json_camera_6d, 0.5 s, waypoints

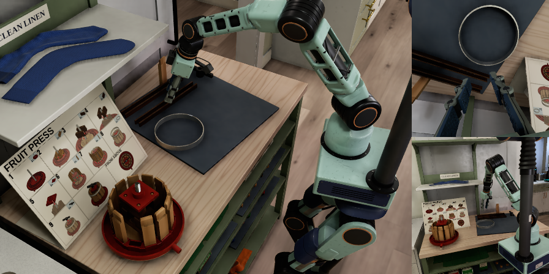R -119 -152 1530, -33 58 74, -7 77 -64, 42. Base. Camera 1108, 0 -73 -68
{"arm": {"position": [-0.119, -0.152, 1.530], "rotation": [0.941, 0.263, 0.213, -0.071, 0.768, -0.636], "gripper": 0.042}, "base": [0.000, 0.000, 0.000]}

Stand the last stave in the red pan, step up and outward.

{"arm": {"position": [-0.149, -0.279, 1.672], "rotation": [0.822, 0.567, 0.051, -0.411, 0.653, -0.636], "gripper": 0.042}, "base": [0.000, 0.000, 0.000]}
